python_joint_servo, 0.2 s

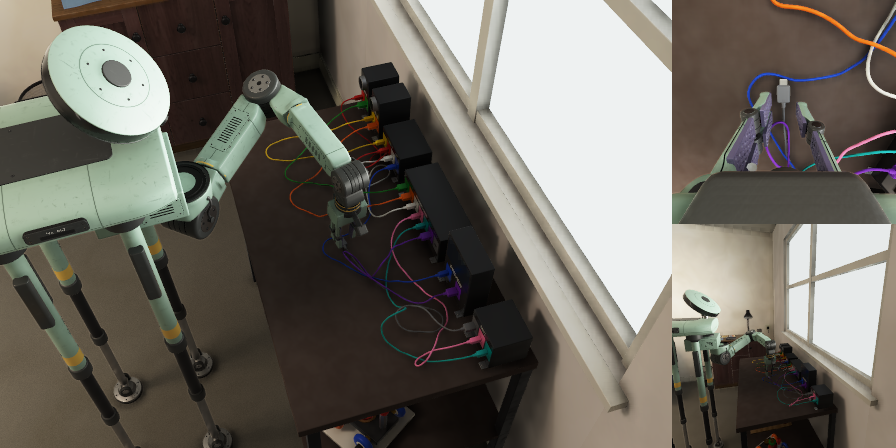R joints -47 106 82 124 72 96 3, 587 -83 55, -2 14 -99, 99 15 0, 31. Torso joints 540. Base. Camera 239 -1173 1483, 18 61 -77, 95 -32 -3
arm.servo_j([-0.819, 1.854, 1.429, 2.172, 1.265, 1.669, 0.051])
arm.gripper.move(0.031)
torso.move(0.540)
base.move(0.000, 0.000, 0.000)

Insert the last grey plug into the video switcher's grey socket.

arm.servo_j([-0.826, 1.823, 1.472, 2.192, 1.311, 1.631, 0.045])
